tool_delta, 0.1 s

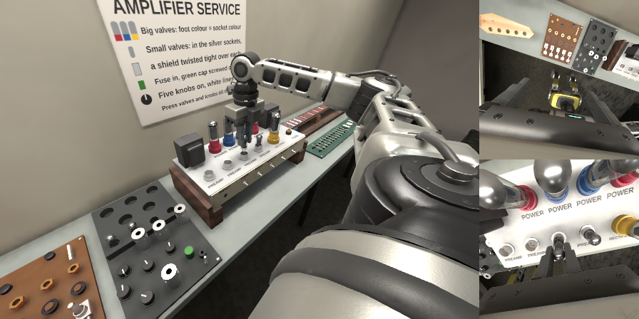R 16 305 490, 0 100 0, 74 0 67, 21. L -351 -81 22, 0 100 0, 67 0 74, 110. Base. Head -48 38. Camera 497, 0 61 79, 100 0 0

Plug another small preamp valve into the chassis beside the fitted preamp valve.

R499499508500500500479 L500500500 B500500500
